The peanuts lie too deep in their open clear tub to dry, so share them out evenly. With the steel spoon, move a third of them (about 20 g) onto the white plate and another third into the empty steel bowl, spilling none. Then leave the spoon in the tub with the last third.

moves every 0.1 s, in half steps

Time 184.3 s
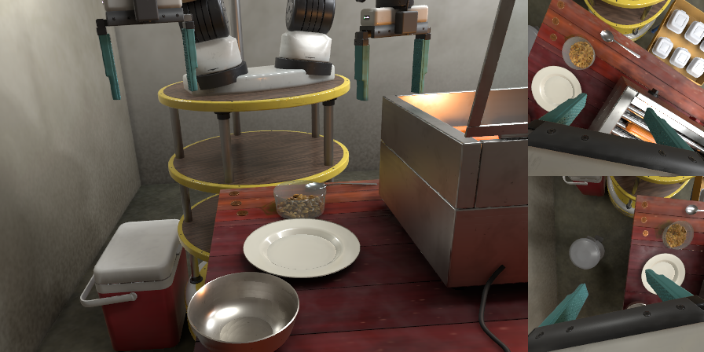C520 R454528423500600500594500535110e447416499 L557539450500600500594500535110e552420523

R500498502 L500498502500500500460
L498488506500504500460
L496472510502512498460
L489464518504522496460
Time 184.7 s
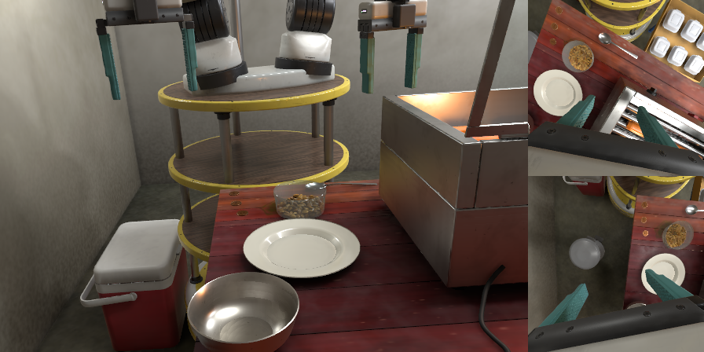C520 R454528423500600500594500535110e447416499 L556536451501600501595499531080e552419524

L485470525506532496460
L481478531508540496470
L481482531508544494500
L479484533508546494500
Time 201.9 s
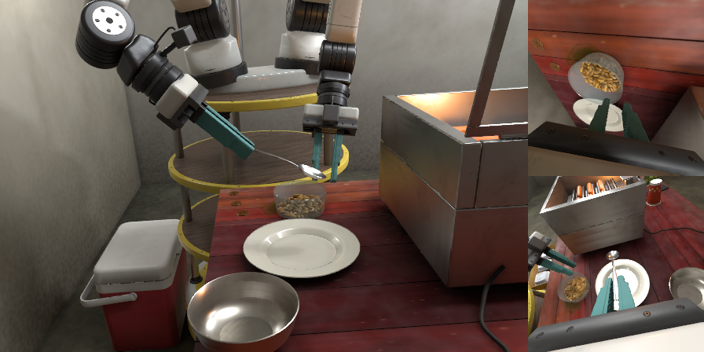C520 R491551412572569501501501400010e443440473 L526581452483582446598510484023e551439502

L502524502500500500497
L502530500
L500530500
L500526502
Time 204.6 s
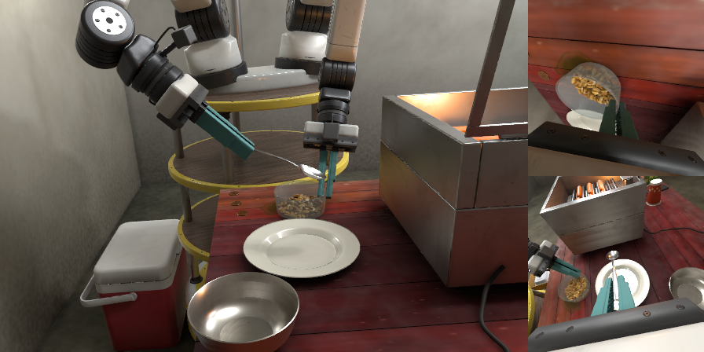C520 R491551412572569501501501400010e443440473 L526590452483583446598510484005e551447496

hold
hold
hold
R500498496492494502500 L500492502
R498498490482486501500 L498484502
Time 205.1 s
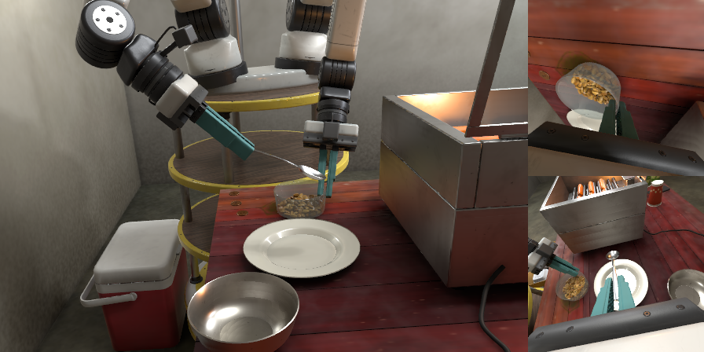C520 R491551411572570501504497400010e443440473 L526589452483583446598510484005e551446497

R499496480468474501500 L498472498500502500500
R499494472458464502500 L496464492500502498500
R501490470450456502500 L499460478500506494500
R503488470446454502500 L502458462502508490500
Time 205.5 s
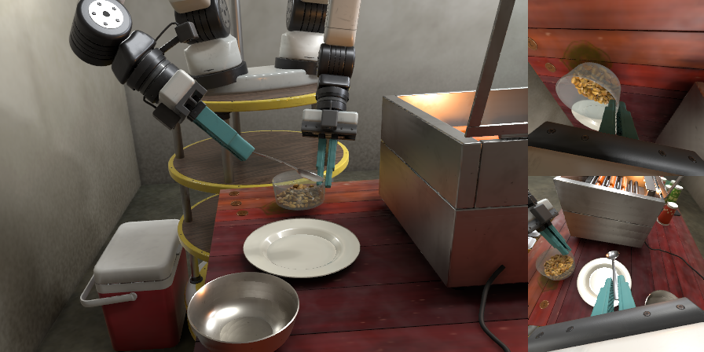C520 R491550405571570498532465412010e440442472 L525582448484584448598507481005e549440501

R503488472446456502500 L506460446505512486500
R505484472446456502500 L509466432505514482500
R507482474446454502500 L511468424505516480500
R509482480446454502500 L511470422505516480500
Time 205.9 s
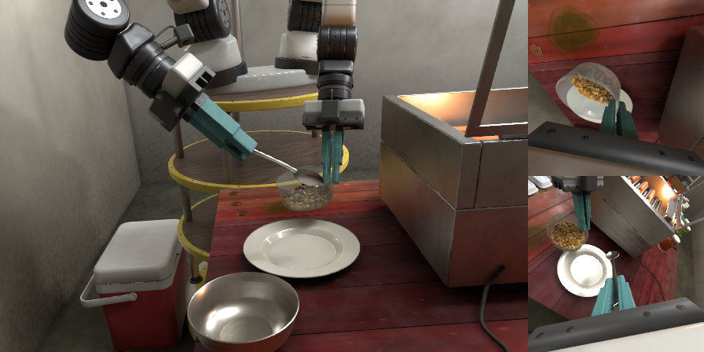C520 R492547398572570494558437448010e437444471 L527574432490588453595495470005e542435503

R511480482446454502500 L511470424505518478500
R511480486446454502500 L513474428505518478500
R510480490446454502500 L517478433505516480500
R512480494446454502500 L518484439505516480500
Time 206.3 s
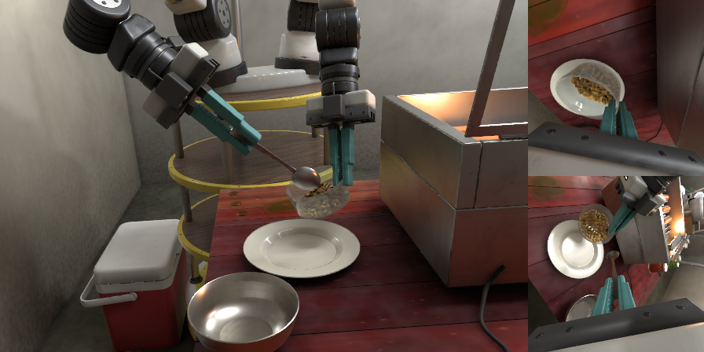C520 R494543395573568491568426500010e433445472 L530570416498591458589482457005e536438501

R516486497450458500500 L520490443503518478500
R520492501456462500500 L524494447503518478500
R526500505464468501500 L524496449505516480500
R532508509470474501500 L524496451505516480500
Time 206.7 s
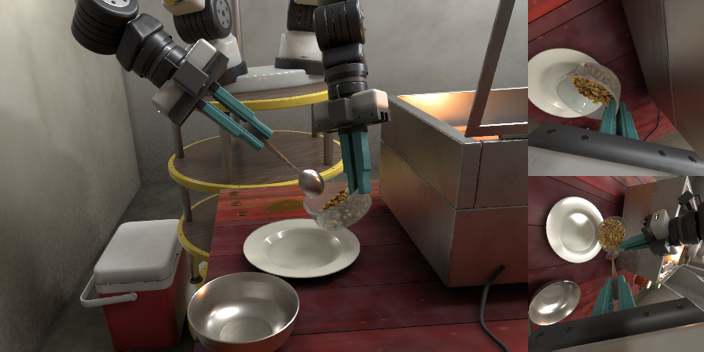C520 R498542395575565491563432537010e429447472 L534569406506592461579472446005e532444496

R534512509474478501500 L522496457505516482500
R532514509476482501500 L518494463503514484500
R526510509482486501500 L513496475502508488500
R518504509490490500500 L509498486500506492500
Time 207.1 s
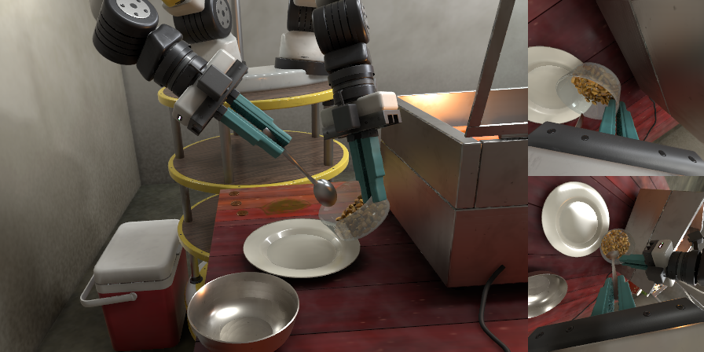C520 R505545396576564490557441557010e429450471 L538569397513592463570465438005e531451492

R510502506496496500500 L504496494
L502498500
hold
hold
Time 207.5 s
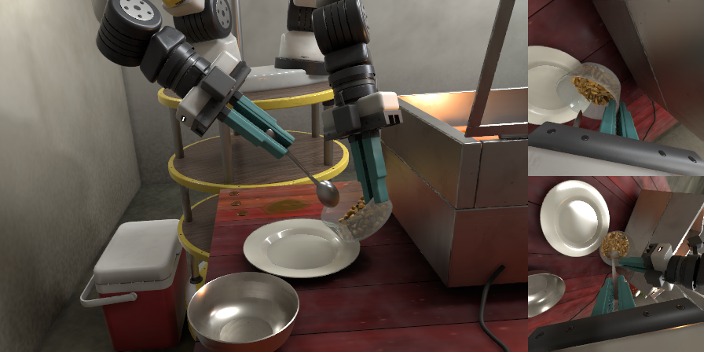C520 R506546397576564491556442559010e429450470 L539568396514592462568464437005e531451492

hold
hold
hold
R508502502502502506500
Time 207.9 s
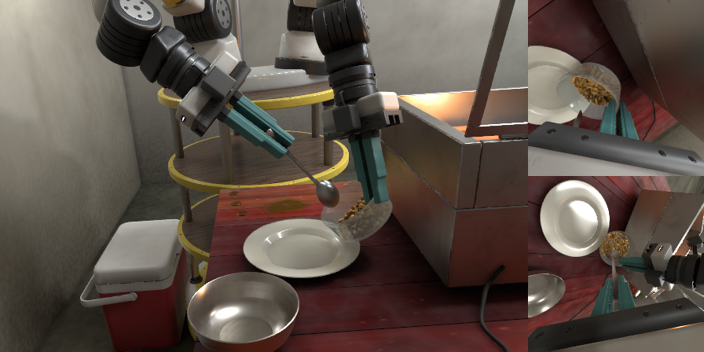C520 R506546397576564491556442558010e429450470 L539568396514592463568464437005e531451492

R516506503504506512500
R526516503503506514500
R528526503504506512500
R524534503506510508500
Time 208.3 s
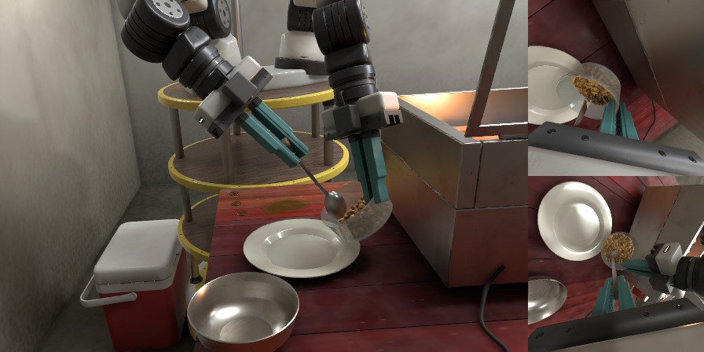C520 R511551397569571489564445554010e436448469 L539568396514592462568464437005e531451492

R518534505510516506500
R508526512522530505500
R499518520534546505500
R493514524544556504500
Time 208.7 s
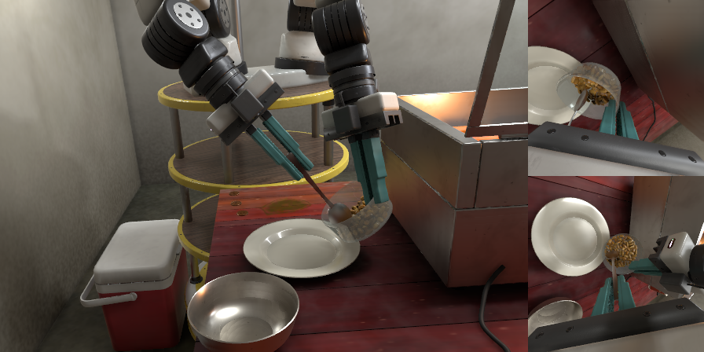C520 R512557399563576486577440523010e442446469 L539569396514592463568463437005e530451491

R489512526552562498500
R485514525557562488500
R485518523557558480500
R487522523559554474500
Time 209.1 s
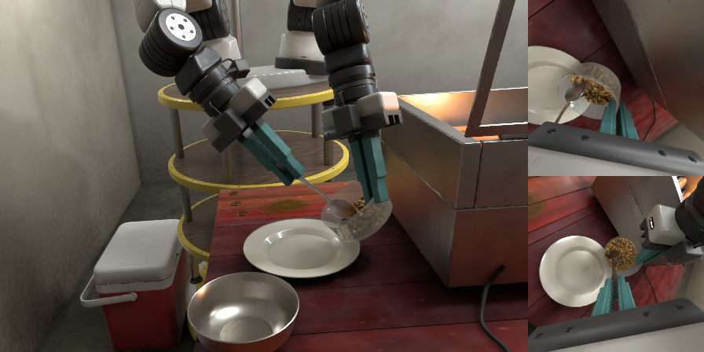C520 R509560404565575490567437461010e446444470 L539568396514592463568464437005e531451491

R491524524561552470500
R497524522563548467500
R503524520563544465500
R509526516564540463500
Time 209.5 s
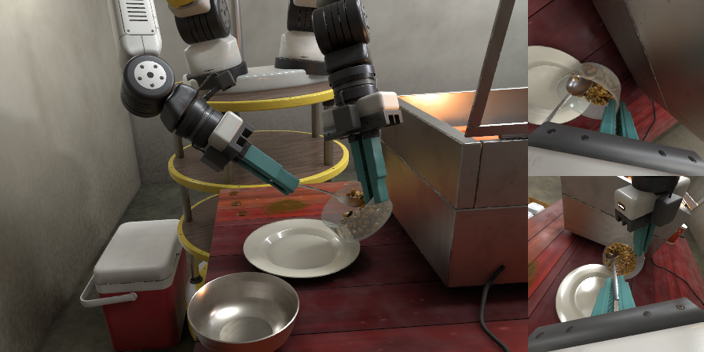C520 R508566408578563497535452420010e440454464 L539568396514592462568464437005e531451492

R516526511566536463500
R516524503563530465500
R512522496559528468500
R504512498553524478500
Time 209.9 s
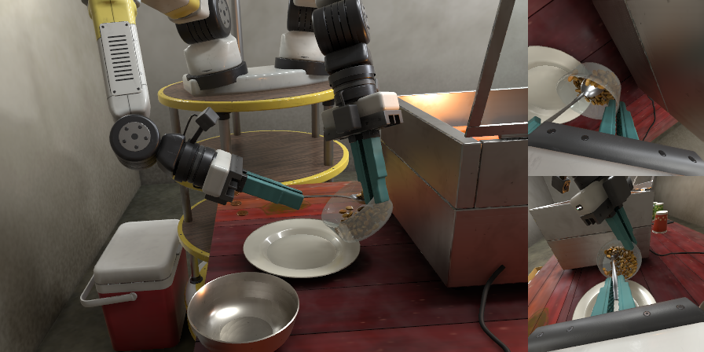C520 R511572408592539501503497400010e436472458 L539568396514592462568463437005e531451492

R494504502545518488500
R480498503528510497500
R470494503512504502500
R464492499496498506500
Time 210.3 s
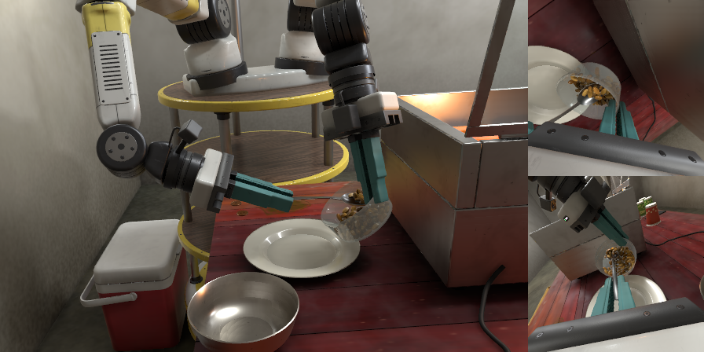C520 R506572408593537502496514401010e435475458 L539568396514592462568464437005e531451492

R458494496484494507500
R454496496480492507500
R454498500482494505500
R450502504484494501500
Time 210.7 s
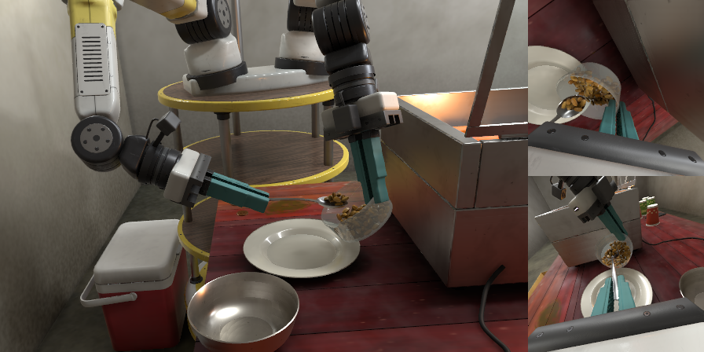C520 R496571407591541501501500400010e431472460 L539568396514592463568464437005e531451492

R446506508488496496500
R447512512490496494500
R453518516492496498500
R465524517496498504500
